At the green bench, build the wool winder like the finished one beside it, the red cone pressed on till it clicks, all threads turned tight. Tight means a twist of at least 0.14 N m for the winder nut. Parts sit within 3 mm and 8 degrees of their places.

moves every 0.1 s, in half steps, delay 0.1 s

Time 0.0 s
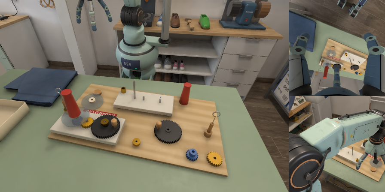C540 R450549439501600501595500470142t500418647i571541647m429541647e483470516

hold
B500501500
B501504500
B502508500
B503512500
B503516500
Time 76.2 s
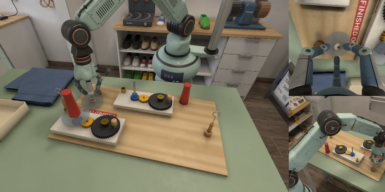C540 R449605382501600500438501422039t500473647i524514647m476514646e507504432

hold
hold
R500500500
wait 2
R502502497507496500500
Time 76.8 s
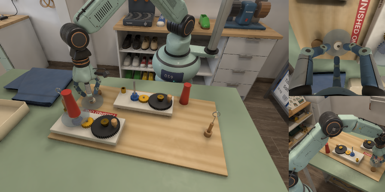C540 R447607382500600500438500422039t500473647i524514647m476514646e506505432

R506506492513492502500
R507510490515492504500
R506512492515492504500
R504514495512494504500
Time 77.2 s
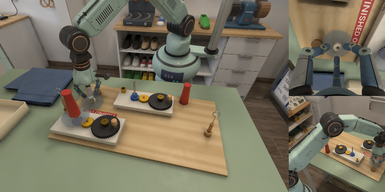C540 R448608381499600506441504420039t500473647i524514647m476514646e506508429

R502514497
R500512500
R499510502
R499506502
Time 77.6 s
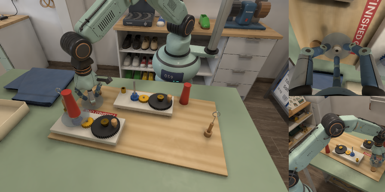C540 R449611380496599513443509418039t500473647i524514647m476514646e506511426

hold
hold
R500500500
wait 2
Rt500506500i496498500m504498500
hold
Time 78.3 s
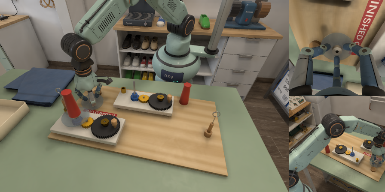C540 R448612380496599513443508418039t500473647i524514647m476514646e506511426

Rt500506500i495498500m504498500
Rt500506500i495497500m504498500
Rt500506500i496497500m504498500
Rt500506500i496497500m504498500
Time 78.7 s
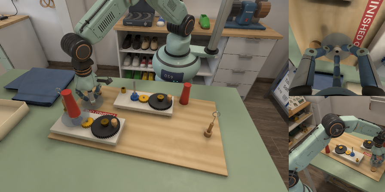C540 R449612380496599513443508418026t500481647i518511647m481511647e506511426

Rt500502499i498499499m501499499
R500498500t500507496i491495495m508495496
R500486500496500499500t500512493i484491491m515491492
R502468501490500497500t500516492i481488489m519489490
R510448503484500495500
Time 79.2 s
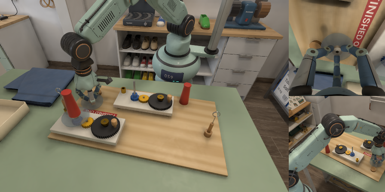C540 R448611380497599511443508418022t500483646i517511646m482510646e506510427

R525434503482500494500
R548428503488498496500
R566430502
R577436500501498498500
